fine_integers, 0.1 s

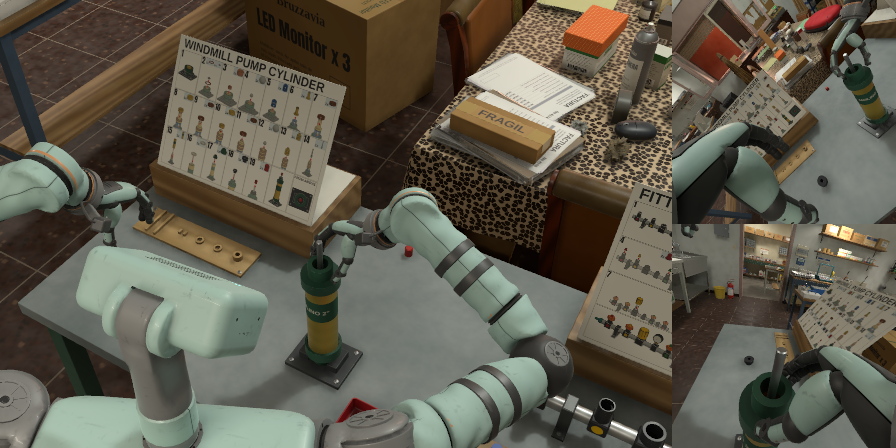R 469 -130 264, -31 44 -84, 82 58 -1, 49, tips 12 9 104, 20 71 105, 5 70 105. L 388 162 401, 0 0 -100, -92 39 0, 63, tips 12 -1 104, 20 -77 105, 6 -77 105. Base. Camera -414 -245 1214, 72 8 -69, 10 -100 -1
46902,-12952,26435,-12043,-23208,-3440,4874,1232,900,10447,1996,7076,10525,534,6993,10548,38824,16226,40081,17405,-26152,-34,6323,1226,-140,10435,2024,-7725,10532,581,-7720,10519,0,0,0

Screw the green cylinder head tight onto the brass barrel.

46736,-12892,26481,-11961,-23278,-3480,4799,1219,906,10479,1997,6970,10526,575,7014,10538,38653,16263,40150,17411,-26162,-29,6342,1242,-139,10433,2028,-7737,10535,575,-7785,10514,4,-8,0
